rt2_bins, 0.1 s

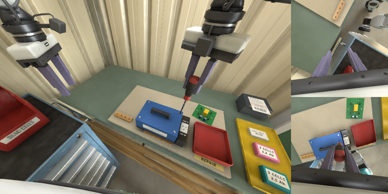R 433 -112 281, 0 0 -100, -65 -76 0, 29. L 400 350 257, 1 -1 -100, -94 -34 0, 54. Base. Head 8 45. Camera 150 11 498, 70 10 -71, 14 -99 0

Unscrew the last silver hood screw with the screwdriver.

0 125 128 128 128 128 96 255 128 128 128 128 128 128 148 128 128 128 128 128
